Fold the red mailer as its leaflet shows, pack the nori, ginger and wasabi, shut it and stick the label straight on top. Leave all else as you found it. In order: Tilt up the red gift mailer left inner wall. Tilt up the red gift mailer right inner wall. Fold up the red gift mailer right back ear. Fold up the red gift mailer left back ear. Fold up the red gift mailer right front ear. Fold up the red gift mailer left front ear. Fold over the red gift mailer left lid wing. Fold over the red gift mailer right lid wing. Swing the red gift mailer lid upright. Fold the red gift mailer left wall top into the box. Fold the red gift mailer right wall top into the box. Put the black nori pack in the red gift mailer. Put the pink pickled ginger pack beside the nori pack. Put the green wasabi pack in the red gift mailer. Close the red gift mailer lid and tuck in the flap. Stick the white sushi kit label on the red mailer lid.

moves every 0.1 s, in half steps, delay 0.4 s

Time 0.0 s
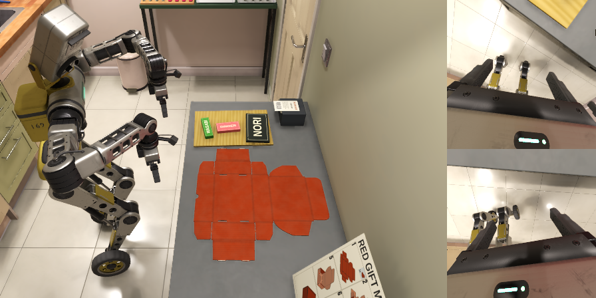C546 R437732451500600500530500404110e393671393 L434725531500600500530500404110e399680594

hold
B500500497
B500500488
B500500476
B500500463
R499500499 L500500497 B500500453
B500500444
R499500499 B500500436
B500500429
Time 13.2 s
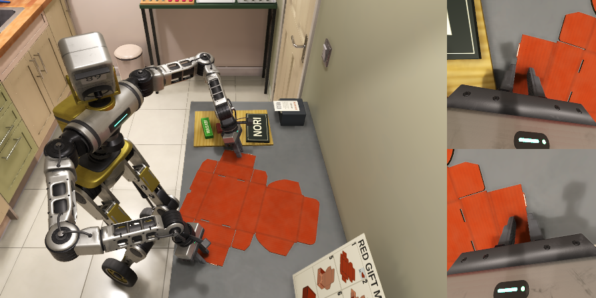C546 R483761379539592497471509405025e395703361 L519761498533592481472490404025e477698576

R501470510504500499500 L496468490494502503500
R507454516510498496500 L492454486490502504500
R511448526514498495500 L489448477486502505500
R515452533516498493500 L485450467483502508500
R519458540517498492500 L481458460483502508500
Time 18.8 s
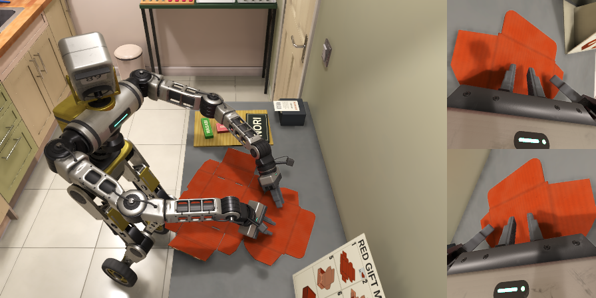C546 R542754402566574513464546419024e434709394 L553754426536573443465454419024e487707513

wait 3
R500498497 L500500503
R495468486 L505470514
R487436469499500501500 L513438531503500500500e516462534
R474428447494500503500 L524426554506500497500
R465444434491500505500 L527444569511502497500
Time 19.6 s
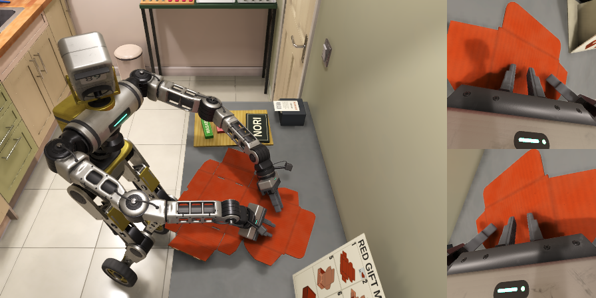C546 R543758404567573513465547419024e434711396 L552758425536573442465453419024e486710512

R452468438487498515500 L514468575520502501500
R439486456484496526500 L492486576530504505500
R426504474486494532500e474474470 L471506574534506509500
R418520484489492535500e472480471 L457520571534508515500
R414528488491492537500 L451526571532508519500
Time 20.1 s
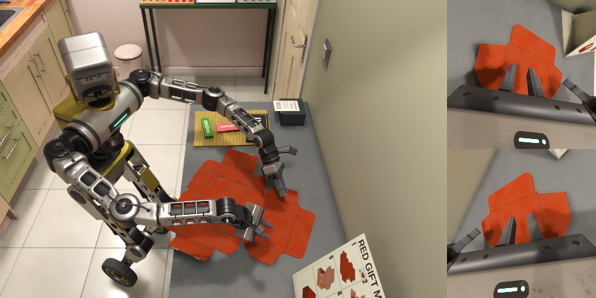C546 R538745393566575510464543418024e430705387 L556745436537575445464457417024e489702521

R417530491493492537500 L452528568532508519500
R419540497495494532500 L450540564529506516500e499492528
R428548500495494527500 L452548554524504513500
R456532500497496517500 L471532533514502509500
R486510500
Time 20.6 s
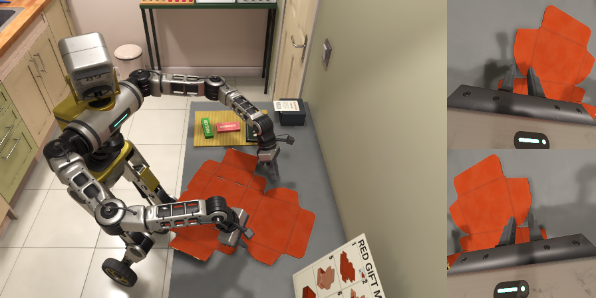C546 R518747385542591503460522411024e423699378 L549747456525591467462478410024e491697531

R499502501
hold
hold
L500500500
R500508500 L500508500
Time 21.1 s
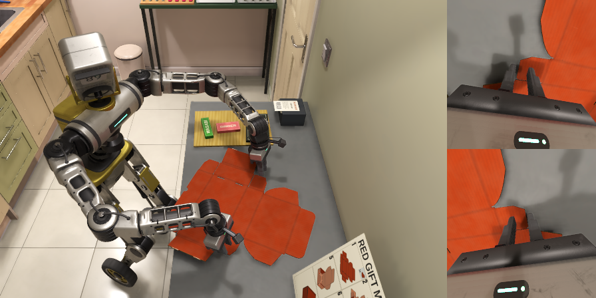C546 R503755384523597501460510409024e419701375 L539755467515597483460490409024e491697537

R500520500 L499520499
R500528500 L499528496500502500500
R500530500 L499530496
R504522504 L497524494
R507512513 L493512487
R505502514 L493502487
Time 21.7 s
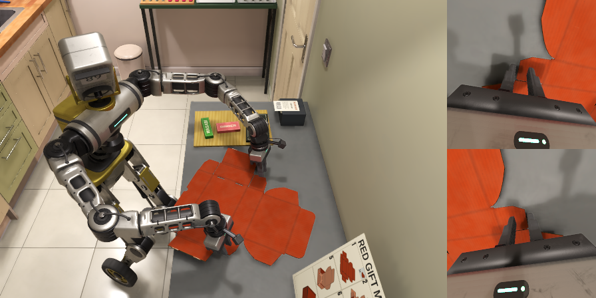C546 R503757385523597501460510409024e419702375 L539757467515597482460490409024e491698536

hold
R501496504501500499500 L497498494
R501492504 L497494494
R504476507503500497500 L496476490496500501500
R507452513509500495500 L492452483490500504500
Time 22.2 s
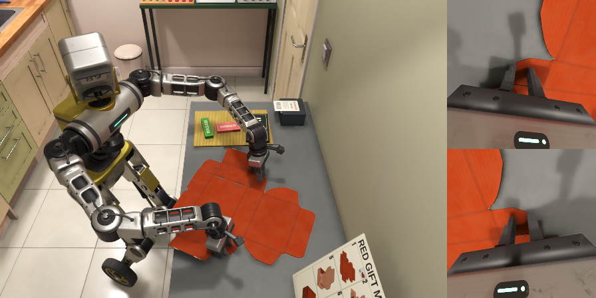C546 R504761386523597501460510409024e420704376 L538761465515597483460490409024e491700534

R511440526516500493500e499478496 L487440474484502507500
R516442537517498492500e503480500 L483442464481502507500
R521450549519498491500e507488504 L479450454480500508500
R524462557520500492500e511492509 L475462444480500511500
R527478563520500492500 L472478438480502511500
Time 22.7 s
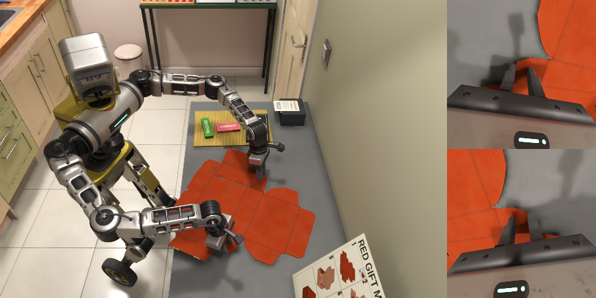C546 R504756387524597502460512409025e420703375 L538756464514597481460488409025e491699535

R527492563520500492500 L471492437481502509500
R528508562520498492500 L472510438481500509500
R527524557520498492500 L472526441481500509500
R523540550517500495500 L477542450484500509500e496528484
R519554540513500496500 L481558460488500508500
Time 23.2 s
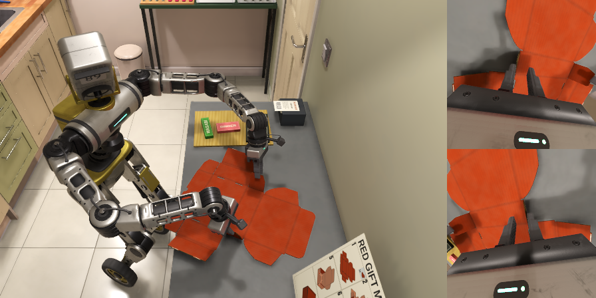C546 R509743398531593517461529413024e422699377 L533743453508593465461470413024e491696533

R516556534510500496500 L485556467490500504500
R509560521 L491560479
R505550511 L495548489500500500500
L499524496
R500518503
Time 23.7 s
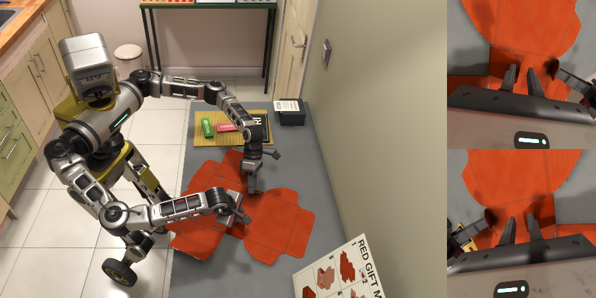C546 R516750413537587532464545418024e425706381 L526750438501587451464455419024e490702528

hold
hold
hold
hold
hold
R499496496 L500498506
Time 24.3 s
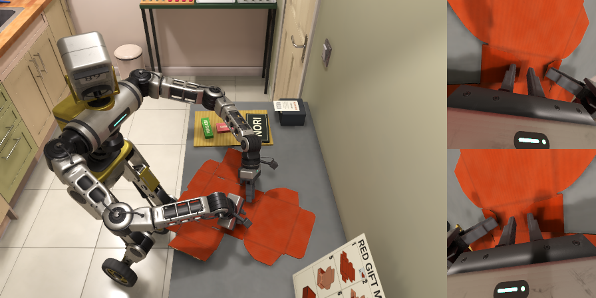C546 R517757416539586533465547419024e426711383 L525757435502586449464453419024e489707526

R493460484e493472484 L505462517
R483432461 L517434539
R472430441 L525430559
R462448431494500503500 L528446573506500497500e506464547
R455458430484500509500 L523456580517500495500
R438472452480498514500 L494472578523502495500
R415498487484498515500 L454498574523502498500
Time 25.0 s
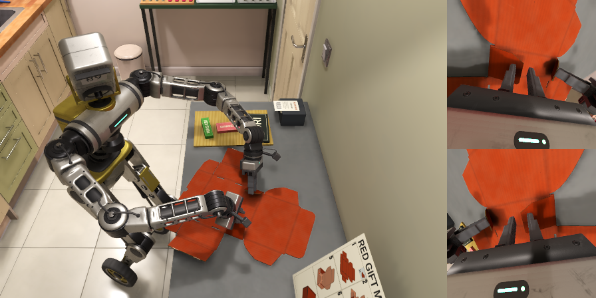C546 R514748410538586534464547419024e424706380 L528748441501586450464453419024e490704529

R402518510488498517500 L427516569521502502500
R398524517490496518500e447496468 L419524566520504503500
R396524519491496517500 L418526564518504505500
R398524520491498517500 L418524564518502505500
R398526520492498518500 L418524564520502506500e486496543
